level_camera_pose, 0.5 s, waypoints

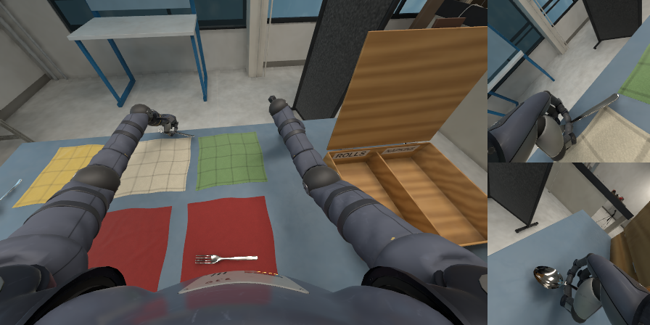R 226 569 558, 0 100 0, 96 0 28, 0, tips 19 36 106, 21 52 108, 7 45 63, -10 43 56, -22 41 51. L -351 585 605, 0 100 0, -18 0 -98, 0, tips 17 -36 106, 19 -52 108, 6 -45 63, -10 -42 57, -22 -42 51. Base. Head 0 54. Camera 605, 0 81 58, 100 0 0
R556642389500600500596500528000t500500500i500500500m500500500r500500500l500500500 L412646401500600500482500402000t500500500i500500500m500500500r500500500l500500500 B500500500 E500500

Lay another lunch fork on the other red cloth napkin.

R554642389500600500595500532000t501508497i500493496m500499500 L412644399500600500482500402000t501494496i501505497m500501501r499500500l501500500
